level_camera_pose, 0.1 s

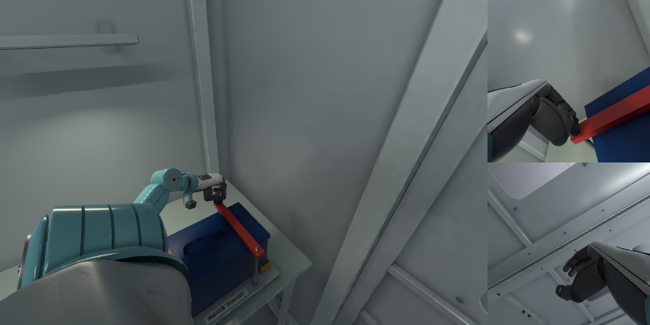R 567 434 -250, 53 85 -3, 75 -46 47, 30, tips 15 24 124, 21 69 125, 4 69 125. L -76 509 557, 30 94 17, -67 33 -67, 0, tips 21 -44 80, 17 -52 126, 6 -43 75. Base. Head 57 33. Camera 1460, 0 54 84, 100 0 0
R642608187553585497575454547030t500500500i500500500m500500500 L481627389530594517433533433000t500500500i500500500m500500500 B500500500 E500500

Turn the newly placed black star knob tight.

Rm500499500 L478627385529594518436533431000i501508498
